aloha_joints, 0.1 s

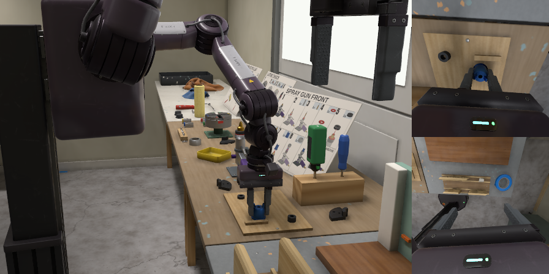R joints 159 -3 105 105 52 63 155, 304 -531 441, 0 0 -100, 0 -100 0, 110. L joints 95 3 -127 89 -54 5 75, 436 -1 30, 0 0 -100, -98 18 0, 31. Torso joints 818. Base. Camera 7 -950 505, 28 93 -26, 96 -29 -1
[1.651, 0.061, -2.208, 1.546, -0.938, 0.091, 1.313, 0.28, 2.777, -0.054, 1.839, 1.825, 0.912, 1.100, 2.713, 1.00, 0.818, 0.000, 0.000, 0.000]

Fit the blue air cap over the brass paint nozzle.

[1.668, 0.072, -2.196, 1.565, -0.951, 0.097, 1.321, 0.23, 2.777, -0.054, 1.838, 1.825, 0.912, 1.100, 2.712, 1.00, 0.818, 0.000, 0.000, 0.000]
